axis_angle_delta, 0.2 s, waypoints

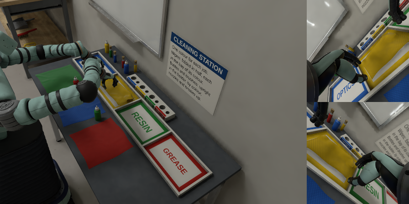R 610 -84 140, 1 0 -100, 100 -6 1, 40, tips 13 13 104, 18 66 105, 4 65 106. L 622 85 139, 0 -1 -100, -100 5 0, 35, tips 13 -15 105, 18 -63 106, 3 -63 106. Base. Camera 106 -1087 1066, 47 56 -68, 80 -59 7

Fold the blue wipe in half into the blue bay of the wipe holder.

right position: -1.2 0.0 0.0; rotation: 0.01 0.13 -0.99 0.5; gripper: 5.9; thumb: 0.0 -1.1 0.0; index: 0.0 1.1 0.0; middle: 0.0 1.2 -0.1
left position: -1.1 0.0 0.0; rotation: 0.01 0.14 -0.99 0.5; gripper: 5.2; thumb: 0.0 1.0 0.0; index: 0.0 -1.0 0.0; middle: 0.0 -1.0 0.0
base: 0.0 0.0 0.0
